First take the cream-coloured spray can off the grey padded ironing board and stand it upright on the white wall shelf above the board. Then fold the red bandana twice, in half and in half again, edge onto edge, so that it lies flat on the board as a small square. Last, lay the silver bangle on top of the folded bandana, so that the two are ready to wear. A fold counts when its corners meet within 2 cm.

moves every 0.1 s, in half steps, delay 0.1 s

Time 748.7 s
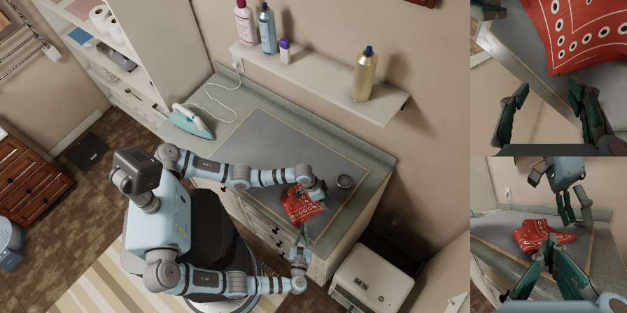C559 R498857361519511598598500481000e433828302 L523852384536592483488522597071e442806398

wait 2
L490504509500496500472
L480506518500492500460
L474510526502488501460
L472510527502486501460
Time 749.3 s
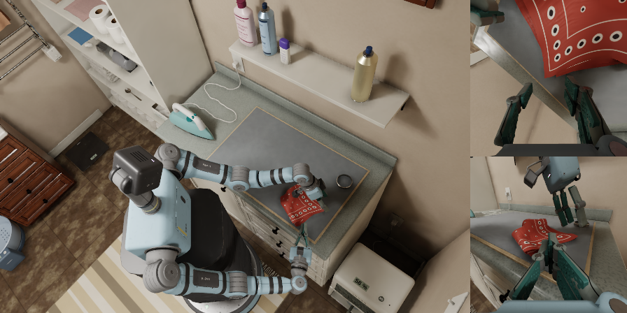C559 R498857361519511598598500481000e433828302 L521853386537592484486522596058e440810398

L472510527502486501460
L474512526503488503500
L480516523503492503500
L486520515502496501500
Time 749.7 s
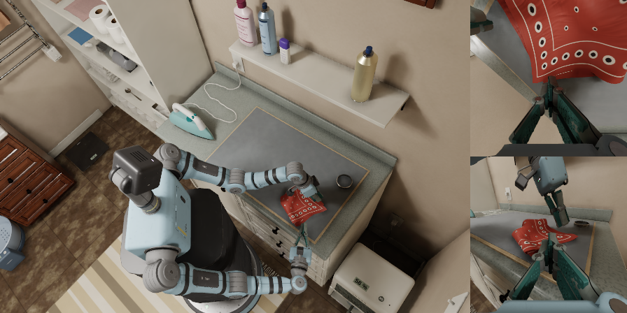C559 R498857361519511598598500481000e433828302 L515855392537592490476520595000e436816399

L492526509
L497528505
L499524502
L498520501
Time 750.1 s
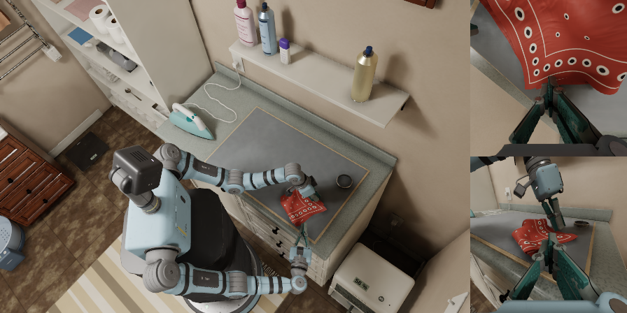C559 R498857361519511598598500481000e433828302 L514859394537593491475519595000e434819400

L498514501
L499508502
L499504504
L498504507
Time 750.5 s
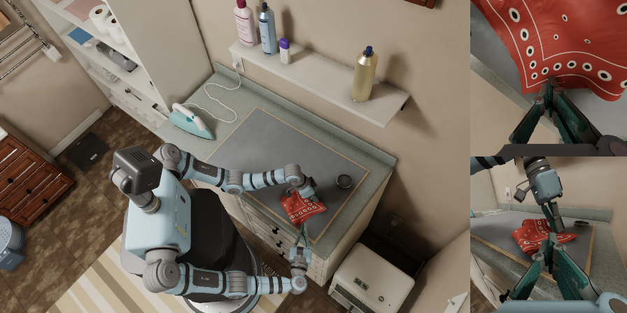C559 R498857361519511598598500481000e433828302 L513861394537593491475519595000e433820400

L495504510
L493504512
L495504512
L495504510
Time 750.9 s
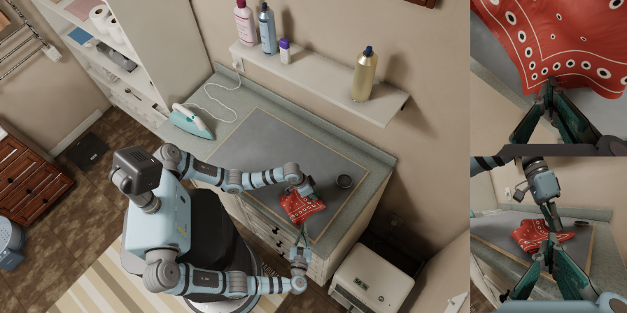C559 R498857361519511598598500481000e433828302 L512861396537593491475519595000e432821401

L495504510
L495504510
hold
hold
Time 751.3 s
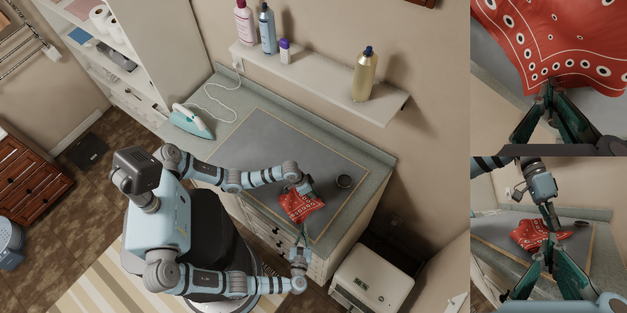C559 R498857361519511598598500481000e433828302 L511861398537592491475520595000e431822402

hold
L500496500
L502488499
L504476499
L508470498502502499518
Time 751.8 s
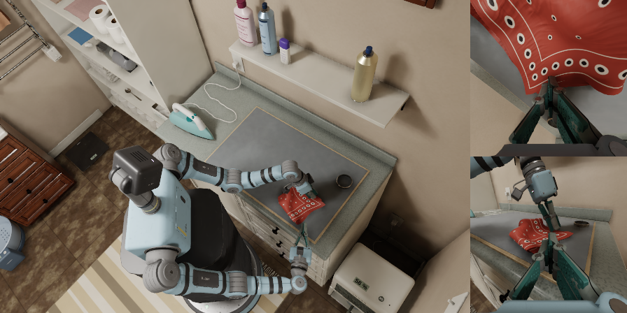C559 R498857361519511598598500481000e433828302 L511860398537593491475519595000e431822402

L512480492509506504500
L519494486519510507536
L522502481523514508500
L524504483523514508531
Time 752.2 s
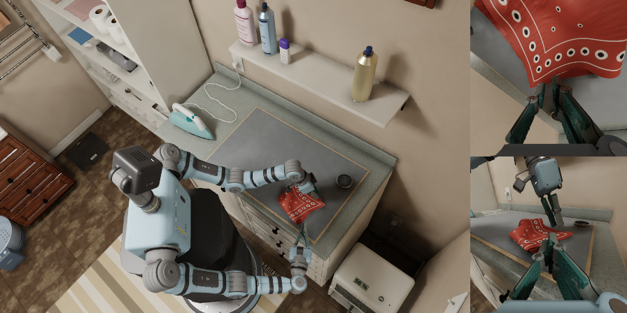C559 R498857361519511598598500481000e433828302 L513856397534594495478513597023e435817400

L522504483523514508500
L520502484523514508500
L511502488516510504500
hold
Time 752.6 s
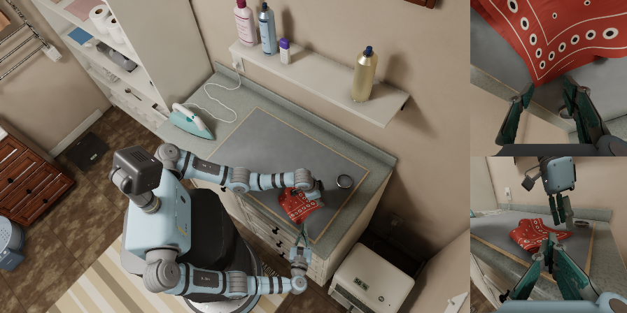C559 R498857361519511598598500481000e433828302 L518856393528596508488495599054e442806395

L502502499
hold
hold
L502506501501492498497
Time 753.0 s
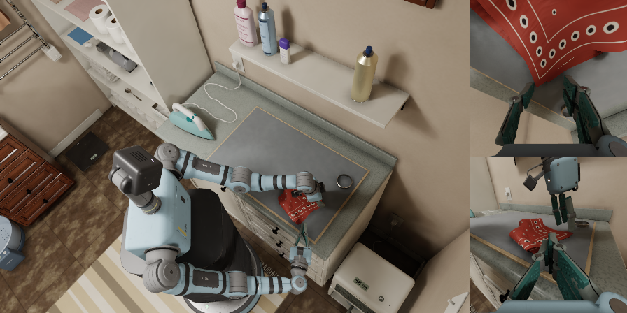C559 R498857361519511598598500481000e433828302 L518856393528595510490493599054e442804394

L504512501503482495495
L505516503504476493500
L505516503504478493500
L504518499
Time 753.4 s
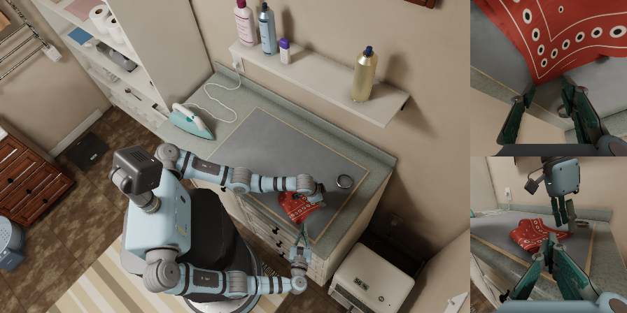C559 R498857361519511598598500481000e433828302 L519858393530594514479492597049e442804393

L501522498504496499500
L500522500502500499500
L500518500500500500497
L502510499498502501500
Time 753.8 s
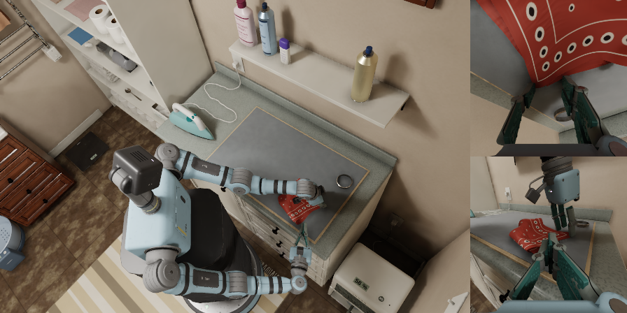C559 R498857361519511598598500481000e433828302 L519861393531593518474490596049e443803392

L503510497500504500496
L505510496500508500500
L505510494500512500496
L505510494501512502500
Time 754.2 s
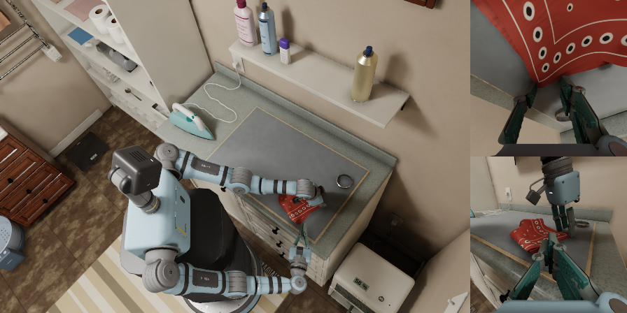C559 R498857361519511598598499481000e433828302 L519862393531593518475489596043e443803392

L507510494501512502496
L507510494500514500500
L507510496502516499497
L505510496502516499500
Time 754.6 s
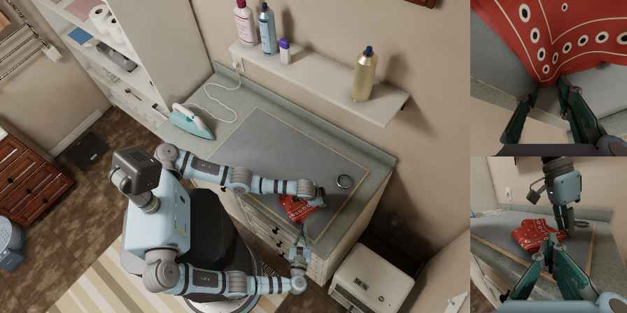C559 R498857361519511598598500481000e433828302 L520862392532593516485488598036e443802392

L505510494502518499496
L505510494502520499500
L505510494502520501500
L503510495502516501500
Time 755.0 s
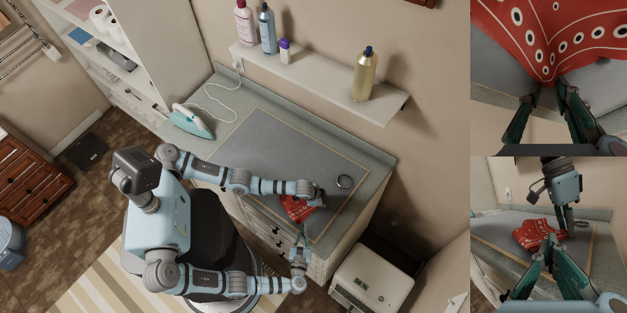C559 R498857361519511598598500481000e433828302 L521862391534593515497486599030e442804392

L503510497501512502500
L501510498500506500500
hold
hold
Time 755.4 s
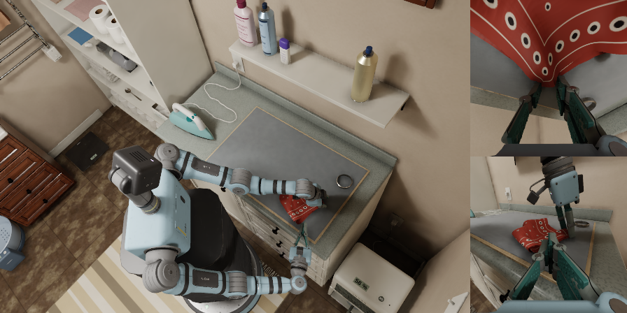C559 R498857361519511598598500481000e433828302 L521862390535593513505484599029e442805392

hold
L502502499
L502494499498500501507
L502484499
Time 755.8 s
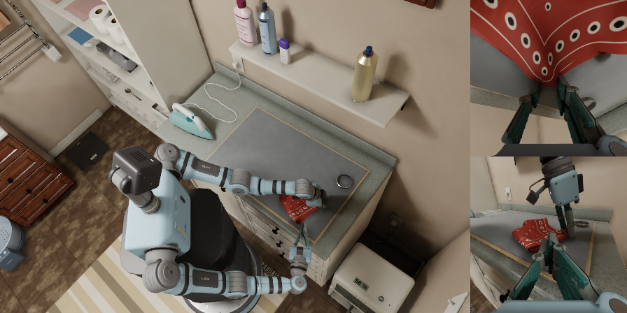C559 R498857361519511598598500481000e433828302 L521861390535593513505484599030e442805392

L501478502500500500510
L498480507498490501500
L495486512496478499506
L494490516494472500500
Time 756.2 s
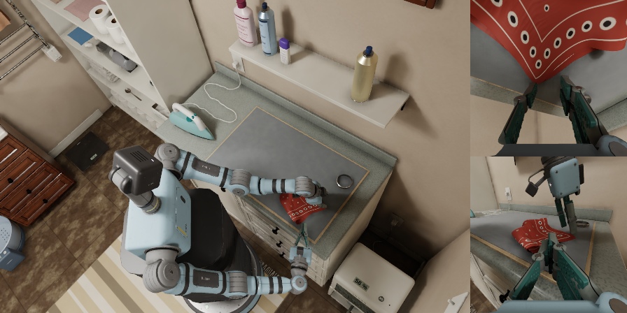C559 R498857361519511598598500481000e433828302 L521858391535593513503485599043e441806392

L492494517494470500506
L494494516494470500500
L494494514494472500500
L496496509496482499500
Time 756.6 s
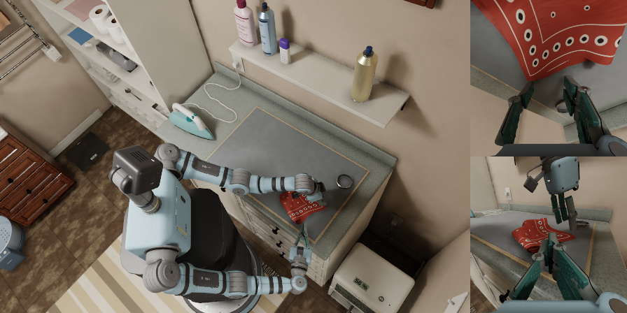C559 R498857361519511598598500481000e433828302 L519855394532593516480491598055e441806393

L499500504
hold
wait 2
R502502499
Re489520499 L500500500e504502499
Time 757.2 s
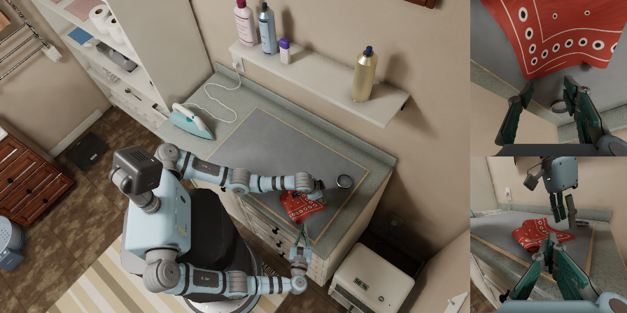C559 R498857361519511598598500481000e433828302 L519855395531594516475492596055e441806393

Re485534498 Le504512499
Re483544499 Le504520499
R502500501e485546498 Le505522496
Re485548498 Le507522496
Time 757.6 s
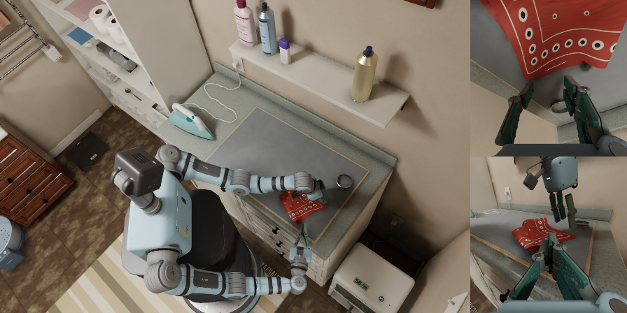C559 R498857361519511598598500481000e431833302 L519854395532594516475492596055e442809393

Re487552498 Le508524498
Re491548496 Le510522497
Re493548498 Le510522497
R500502500e496544499 Le510518499
